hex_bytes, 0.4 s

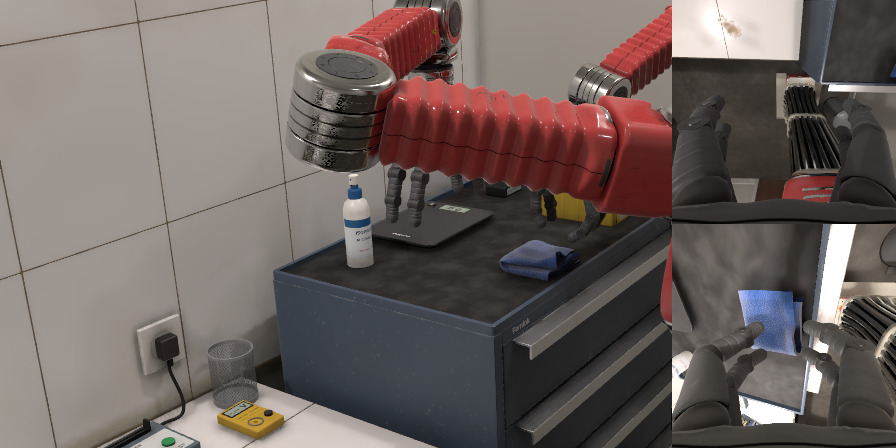R 332 548 1550, -21 96 18, 74 27 -61, 43, tips 18 -29 146, 18 29 146, -18 29 146, -18 -29 147. L 102 394 1254, 0 100 0, 66 0 75, 126, tips 18 74 147, 18 -74 147, -18 -74 147, -18 74 147. Camera 629, -3 32 95, 100 8 0

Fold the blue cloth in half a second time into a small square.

84864C7EC533802811A9D800800800800800800800800800800800800800800800800800800000800800800800800800800800800800800800
